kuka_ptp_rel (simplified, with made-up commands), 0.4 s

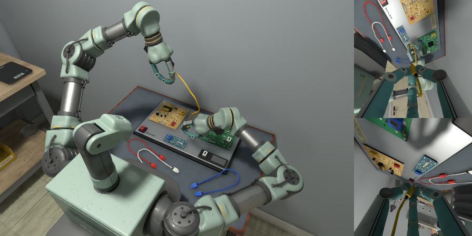R joints 82 42 -73 111 -94 69 51, 470 -25 975, 3 74 -67, -100 7 3, 5, tips 0 -14 149, 2 6 145, -9 5 147. L joints 126 25 -85 78 -91 117 30, 469 54 1219, 4 -36 -93, 100 9 1, 5, tips 0 14 148, 5 -6 147, -7 -6 147. Torso joints 278. Base. Camera -172 -312 1744, 63 33 -71, 47 -88 1

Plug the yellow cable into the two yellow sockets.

R: PTP_REL {A1 -0.79, A2 -0.04, A3 0.29, A4 0.05, A5 0.66, A6 -0.63, A7 -1.37}
R: GRIP(24.1)
L: PTP_REL {A1 0.44, A2 -0.19, A3 -0.04, A4 -0.46, A5 0.32, A6 0.77, A7 -1.96}
L: GRIP(27.7)
